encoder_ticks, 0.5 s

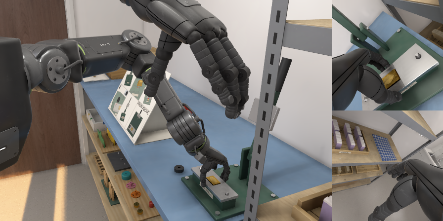R joints 147 4 -114 92 110 -69 80, 469 74 432, 0 0 -100, 100 0 0, 81, tips 13 -10 103, 18 89 104, 3 90 105, -11 90 102, -24 88 86. L joints 2 92 -36 119 32 -63 104, 385 478 49, -3 1 -100, -63 -78 1, 48, tips 12 -8 105, 20 -68 106, 5 -69 106, -9 -36 47, -18 -36 43. Torso joints 810. Base. Camera 582 -207 532, -42 83 -36, 89 46 1
3717,2097,755,3092,3305,1268,2953,81,13,-10,103,18,89,104,3,90,105,-11,90,102,-24,88,86,2069,3094,1637,3402,2412,1327,3230,48,12,-8,105,20,-68,106,5,-69,106,-9,-36,47,-18,-36,43,810,0,0,2048

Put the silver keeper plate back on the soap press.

3717,2097,754,3092,3304,1268,2953,81,13,-10,103,18,89,104,3,90,105,-11,90,102,-24,88,86,2069,3107,1635,3408,2415,1335,3238,52,13,-5,105,20,-72,105,5,-71,106,-9,-36,47,-18,-35,43,810,0,0,2048
